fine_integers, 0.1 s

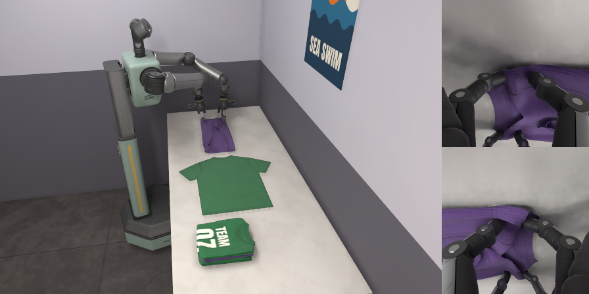R 471 135 820, 14 -3 -99, 25 97 1, 24, tips 0 -24 144, 23 98 133, 0 17 144, -23 98 133. L 617 90 819, -5 0 -100, -26 -97 1, 25, tips 0 25 144, 23 -97 134, 0 -18 144, -23 -98 133. Base. Camera -237 -1886 1939, 33 78 -54, 92 -40 -1
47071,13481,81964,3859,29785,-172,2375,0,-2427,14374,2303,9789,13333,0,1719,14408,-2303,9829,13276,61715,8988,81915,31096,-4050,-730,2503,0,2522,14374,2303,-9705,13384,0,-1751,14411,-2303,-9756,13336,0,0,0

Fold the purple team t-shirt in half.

46991,13319,81781,3859,29794,-117,1086,0,-1690,14225,2303,9144,13827,0,1041,14265,-2303,9242,13764,61649,8860,81598,31152,-4045,-731,1188,0,1780,14272,2303,-9077,13812,0,-1021,14268,-2303,-9116,13828,4,5,-1
